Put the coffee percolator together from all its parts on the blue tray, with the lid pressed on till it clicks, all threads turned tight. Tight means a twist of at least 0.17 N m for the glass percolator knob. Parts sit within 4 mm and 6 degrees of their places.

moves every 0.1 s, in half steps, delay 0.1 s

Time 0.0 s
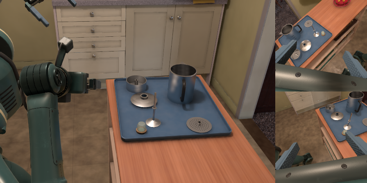C532 R464598418512552584599493490110e466625321 L441577491570565469436537433110e350577549

hold
B500500497
B500500488
B501500476
B502499464
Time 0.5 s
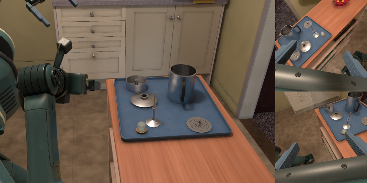C532 R464598416514552584599493488110e465625320 L443577490569565468434537435110e352577549

B502499454
B502499444
B502499436
B502498430
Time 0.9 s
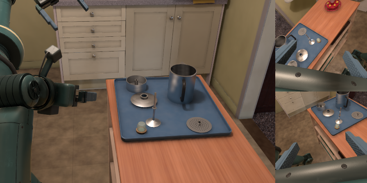C532 R463598404526552581596493474110e452625310 L453577480563565458425537445110e370577552

B502498426
B503498423
B503499422
B503499423
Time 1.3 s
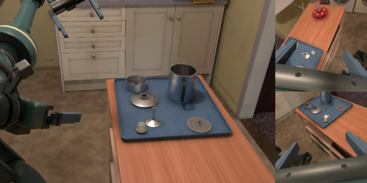C532 R458598385544552573588493453110e426625297 L465577462552565445415537463110e400577551

B502499427
B502498432
B502498439
B502499447
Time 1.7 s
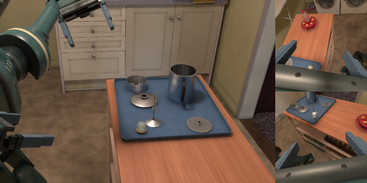C532 R449598370558552562576493435110e399625290 L473577443539565435409537482110e429577543

B502500456
B501500468
B501499480
B500499491
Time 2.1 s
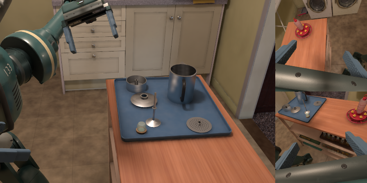C532 R443598362565552555567493426110e381625289 L476577431531565431407537494110e446577536

hold
hold
hold
hold
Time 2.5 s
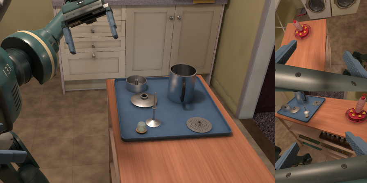C532 R443598361566552554567493426110e379625289 L476577431530565430407537494110e448577535

L509510508499494502460
L520524519497486505460
L533540532496478507460
L542550542494470508460
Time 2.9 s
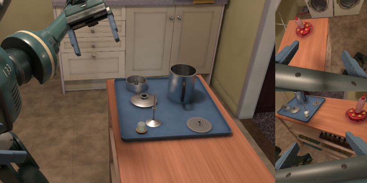C532 R443598361566552554567493426110e379625289 L479581433534565432407535487096e449580535

L547558546495466510460
L550562548495466512464
L550562548493466512500
L548562550493464511500
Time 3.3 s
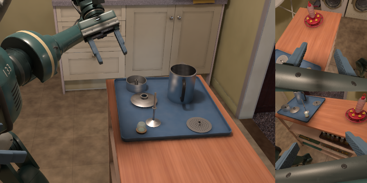C532 R443598361566552554567493426110e379625289 L488593443544564438411527464060e457602536

L549562552495464510500e514608471
L549562552495464512500
L547564553495464512500
L547564553495464512500
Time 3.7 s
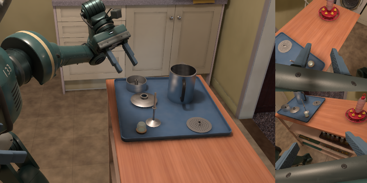C532 R443598361566552554567493426110e379625288 L499606454554565447421517441046e461627529

L547564553495464512500e462556493
L547562553495464512500e453538504
L547562553495464512500e456536501
L547562551495464510500
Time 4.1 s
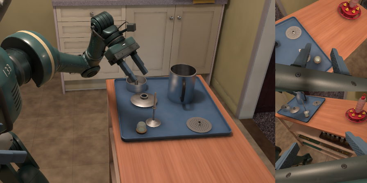C532 R443598361566552554567493426110e379625289 L509619465561568459438508422046e454641527

L543560548497466509500
L538554545497470509500
L529542535496478507500
L520528523497486503500
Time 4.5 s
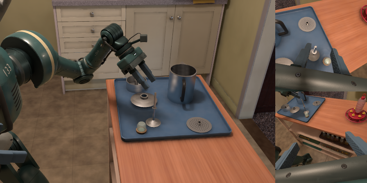C532 R443598361566552554567493426110e379625289 L518632474564571471458501409046e447648525

L510514512
L503504503
hold
hold
L510512493
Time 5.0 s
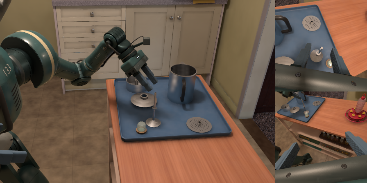C532 R443598361566552554567493426110e379625289 L520634477565571473462500407046e445650524

L521524485502500499500
L521534487
L512538492
L505532496
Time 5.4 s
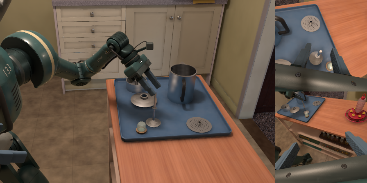C532 R443598361566552554567493426110e379625289 L523639475565571474462501408046e445651524

L502522499
L500510500
hold
hold
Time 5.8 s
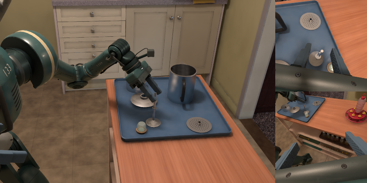C532 R443598361566552554567493426110e379625289 L524644474565571474462501408046e442653523

L500500500500500500460
L500500500500500500460
L500500500500500500460
L500500500500500500465
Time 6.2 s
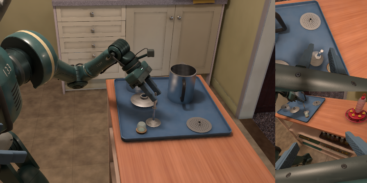C532 R443598361566552554567493426110e379625289 L524644474565571474462501408031e442653523

hold
hold
hold
hold
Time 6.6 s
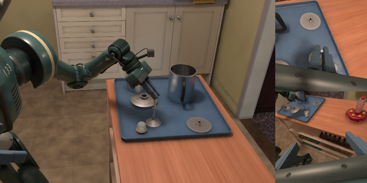C532 R443598361566552554567493426110e379625289 L524644474565571474462501408007e442653523

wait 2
L500478500500498500500
L501454502500494500500
L504428505500488500500
L510410512500484500500
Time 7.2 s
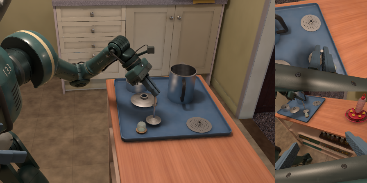C532 R443598361566552554567493426110e379625289 L524639474566571475464501407006e445650524

L520404525500482500500
L530408539500482500500
L541420554500482500500
L552434568500482500500
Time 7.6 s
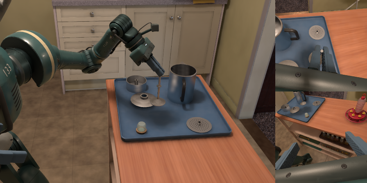C532 R443598361566552554567493426110e379625289 L528620479568572484476501403006e457634529

L558448575499484498500
L563456579499484498500
L564460581499482498500
L564462581499482498500
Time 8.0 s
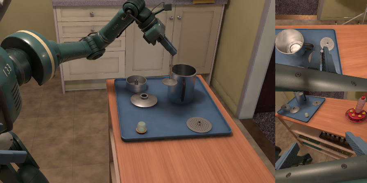C532 R443598361566552554567493426110e379625289 L540608495569572492489500401006e459621532

L561472578500482500500
L554484569502482499500
L537504547501486498500
L519522521499492498500
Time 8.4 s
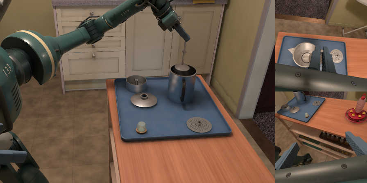C532 R443598361566552554567493426110e379625289 L553601512570572502502500400006e458605535

L508522506500496500500
hold
hold
hold
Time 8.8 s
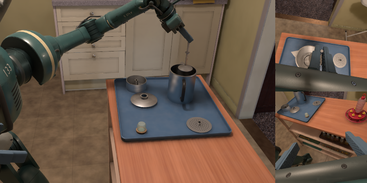C532 R443598361566552554567493426110e379625289 L556604515570571505506500400006e458606535

L500510515
L500522527
L500544534
L498562530
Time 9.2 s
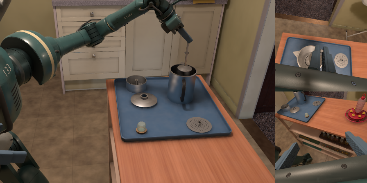C532 R443598361566552554567493426110e379625289 L556606518570571504506500400006e459611534

L499574517
L500578506
L501580502
L500578500
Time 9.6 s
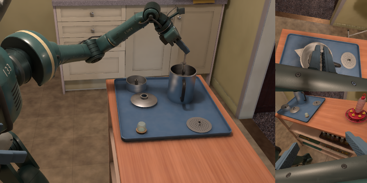C532 R443598361566552554567493426110e379625289 L556621522570571504506500400006e458628531

L500568500
L498556501
L498542501
L500530500
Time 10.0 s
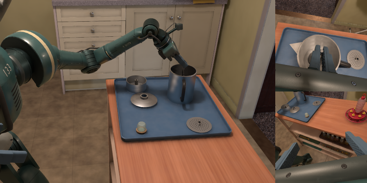C532 R443598361566552554567493426110e379625289 L555636522570571504506500400006e454638528

L500516500
hold
hold
L499500498
L501504498
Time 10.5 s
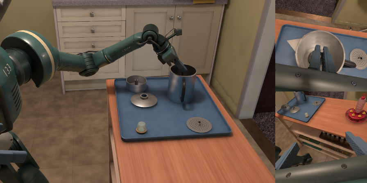C532 R443598361566552554567493426110e379625289 L555640522570571504506500400006e453640528

L502508499
L502510499
L500510500
L500510500
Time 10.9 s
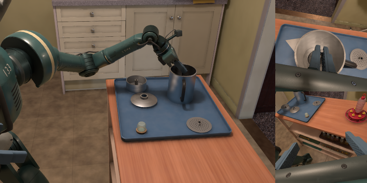C532 R443598361566552554567493426110e379625289 L556641522570571504506500400006e453641527

L500510500
L500510500
L500500500
hold
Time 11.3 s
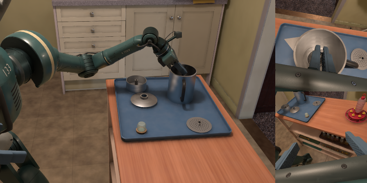C532 R443598361566552554567493426110e379625289 L556643522571571504506500400006e452642527

hold
hold
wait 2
L500500500500500500523
hold
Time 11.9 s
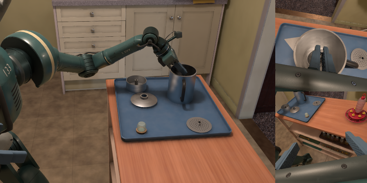C532 R443598361566552554567493426110e379625289 L556643522570571504506500400006e452641527

hold
hold
hold
hold
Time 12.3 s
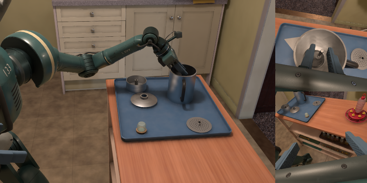C532 R443598361566552554567493426110e379625289 L556643522570571504506500400029e452641527

hold
L500490500501500502500
L500474500499500504500
L499456498500500506500
L499442498500500506500
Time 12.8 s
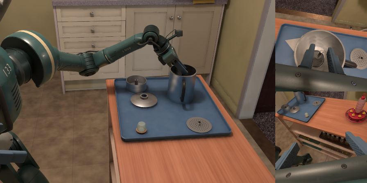C532 R443598361566552554567493426110e379625289 L556640522569572504506500400029e454639528

L499446498500500506500
L500458500
L500476500
hold
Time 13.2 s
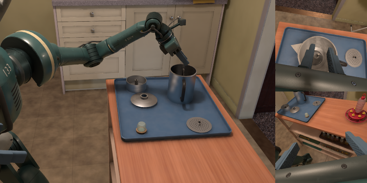C532 R443598361566552554567493426110e379625289 L556630521566575504506500400029e457630530

hold
L498500501
L485502505
L464506513500498500500
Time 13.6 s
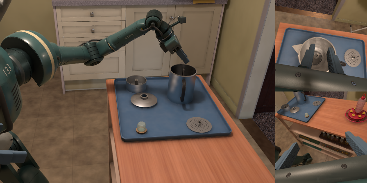C532 R443598361566552554567493426110e379625289 L555628522566575504506500400029e458629530

L440518522
L421530528500498500500
L412538533501496502500
L406540534501494502500
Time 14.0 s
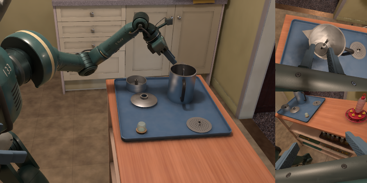C532 R443598361566552554567493426110e379625289 L541633526566575505508500400029e451640529

L405540533
L405542533501496502500
L407546532501496502500
L411550531500496500500
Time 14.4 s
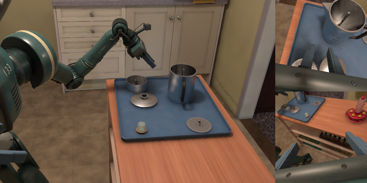C532 R443598361566552554567493426110e379625289 L521641534566575508511500401029e436654524

L425558527500496500500e433548457
L440564522501496502500
L464560513
L483544505
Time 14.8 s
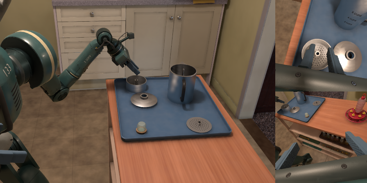C532 R443598361566552554567493426110e379625289 L506654539565575510514501401029e421664515

L496524501
hold
hold
hold
L508512500
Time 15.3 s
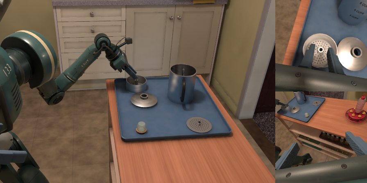C532 R443598361566552554567493426110e379625289 L505658539565575510514501401029e417667512

L515524500500498500500
L515530500
L510528499
L506522500
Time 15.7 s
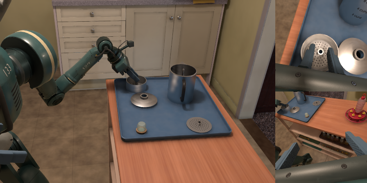C532 R443598361566552554567493426110e379625289 L507662539565575510515501401029e417668511

L502514499
L500506500
L500502500
hold
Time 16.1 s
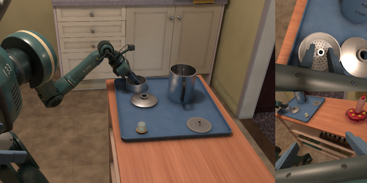C532 R443598361566552554567493426110e379625289 L508666539565575510515501401029e416668510

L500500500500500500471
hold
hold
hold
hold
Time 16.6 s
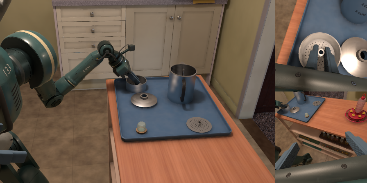C532 R443598361566552554567493426110e379625289 L508666539565575510515501401014e416668510

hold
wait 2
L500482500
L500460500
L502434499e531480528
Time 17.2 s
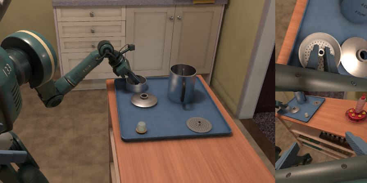C532 R443598361566552554567493426110e379625289 L508664539565575510515501401013e417668510

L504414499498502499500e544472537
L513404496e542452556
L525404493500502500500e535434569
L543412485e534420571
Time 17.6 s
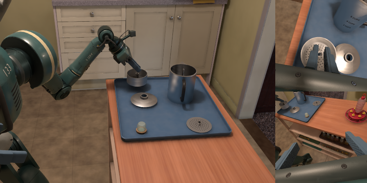C532 R443598361566552554567493426110e379625289 L509647539566575509514500401012e424661519

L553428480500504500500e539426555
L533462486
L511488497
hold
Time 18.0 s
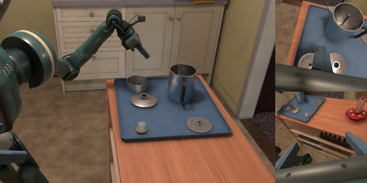C532 R443598361566552554567493426110e379625289 L518633536565575508512500401000e432647530

hold
L492516502500500500529
L485536505
L475558507500498500500
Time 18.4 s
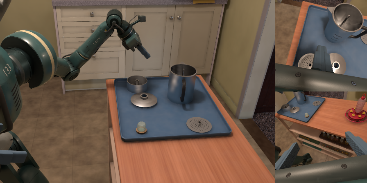C532 R443598361566552554567493426110e379625289 L517634536565575508512500401002e431648530

L469574509
L466580510500498500500
L466578510502496499500
L473560508
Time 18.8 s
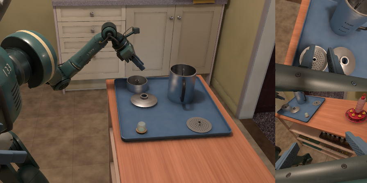C532 R443598361566552554567493426110e379625289 L511648538566575509513500401029e420657523

L482540503
L492520502
L498506501
hold
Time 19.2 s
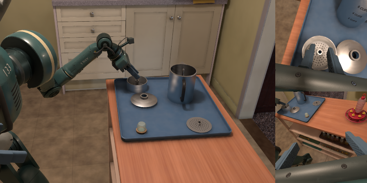C532 R443598361566552554567493426110e379625289 L507658539566575510514500401029e413662518

L500500500
L500502500
L504514501
L506526500
L508530498
L506530498
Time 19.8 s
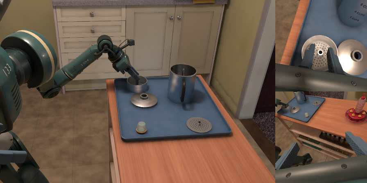C532 R443598361566552554567493426110e379625289 L508661539566575510514501401029e412662517

L502522499
L500514500
L500506500
hold
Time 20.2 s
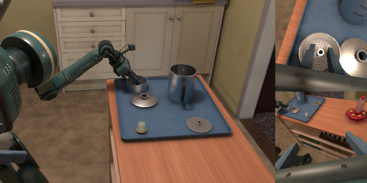C532 R443598361566552554567493426110e379625289 L509665538566575510514500401029e411664515

hold
L500500500500500500471
hold
hold
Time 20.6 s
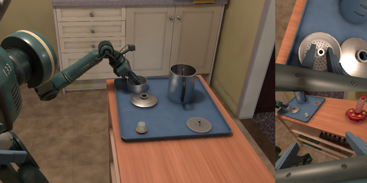C532 R443598361566552554567493426110e379625289 L509666539566575510514500401021e411664515

hold
hold
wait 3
L500480500
L500458500
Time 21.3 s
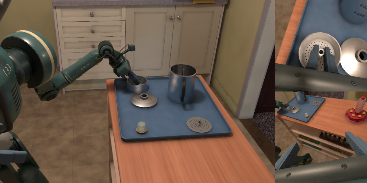C532 R443598361566552554567493426110e379625289 L509666539566575510514500401013e411664515

L500432500
L502414499498502501500
L506400498
L513400496500502500500
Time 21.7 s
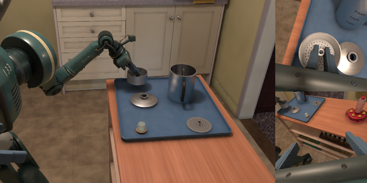C532 R443598361566552554567493426110e379625289 L509652539566575509514500401013e416659521

L530406489
L549414483500504500500
L568434476500504500500
L583452471500504500500
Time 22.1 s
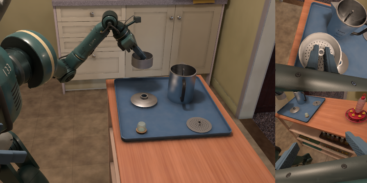C532 R443598361566552554567493426110e379625289 L515632536565575508512500401013e429647530

L592468466
L596480465499504498500
L598488464
L596492465501504498500
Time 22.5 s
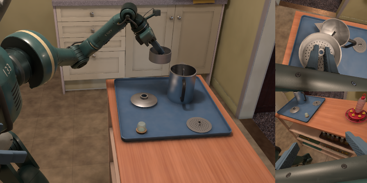C532 R443598361566552554567493426110e379625289 L534625530565576506510500400013e443633535

L590500467501504498500
L579510472499504498500
L549520483499504498500
L521526492
